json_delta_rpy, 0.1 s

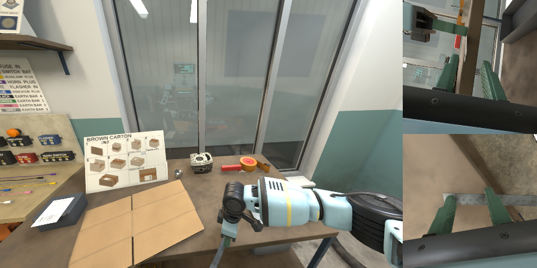R 507 -152 13, 2 2 -100, -90 44 -1, 45. L 406 -50 -7, 77 -64 -2, 0 3 -100, 34. Base. Head -7 23. Camera 204 -11 570, 91 -12 -39, -13 -99 0

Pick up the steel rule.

{"right": {"grip": 0.42}, "left": {"position": {"x": 10.8, "y": -9.3, "z": -0.3}}}
